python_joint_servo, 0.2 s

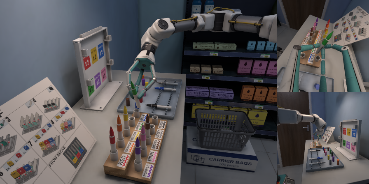R joints 96 53 -90 103 133 -47 44, 622 -31 140, 6 85 -52, 98 -15 -13, 10, tips 0 -16 199, 7 6 198, -7 5 197. Torso joints 260. Base. Camera 450 578 487, 22 -86 -46, -97 -24 -3
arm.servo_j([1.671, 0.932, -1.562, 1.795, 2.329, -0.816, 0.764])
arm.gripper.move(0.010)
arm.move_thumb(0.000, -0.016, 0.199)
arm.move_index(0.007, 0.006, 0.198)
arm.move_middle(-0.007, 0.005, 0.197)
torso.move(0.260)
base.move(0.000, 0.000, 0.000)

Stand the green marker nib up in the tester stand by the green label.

arm.servo_j([1.538, 0.856, -1.423, 1.655, 2.456, -0.897, 0.466])
arm.gripper.move(0.000)
arm.move_thumb(0.000, 0.001, 0.194)
arm.move_index(0.005, -0.006, 0.195)
arm.move_middle(-0.005, -0.006, 0.194)
